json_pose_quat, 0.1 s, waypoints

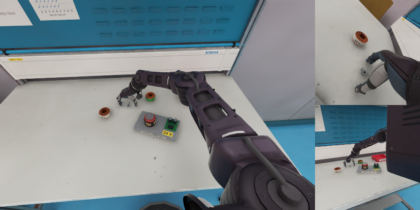R 637 -132 17, 0 0 -100, 59 81 0, 72, tips 12 -4 104, 20 79 105, 5 82 104, -8 33 54, -18 33 49. Base. Head -28 48. Camera 122 -39 563, 59 -31 -74, -47 -88 0
{"arm": {"position": [0.637, -0.132, 0.017], "rotation": [0.000, 0.310, 0.951, 0.001], "gripper": 0.072, "thumb": [0.012, -0.004, 0.104], "index": [0.020, 0.079, 0.105], "middle": [0.005, 0.082, 0.104], "ring": [-0.008, 0.033, 0.054], "little": [-0.018, 0.033, 0.049]}, "base": [0.000, 0.000, 0.000], "head": [-0.489, 0.837]}

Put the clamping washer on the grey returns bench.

{"arm": {"position": [0.613, -0.140, 0.072], "gripper": 0.065, "thumb": [0.013, 0.001, 0.104], "middle": [0.005, 0.078, 0.105]}, "base": [0.000, 0.000, 0.001], "head": [-0.478, 0.836]}
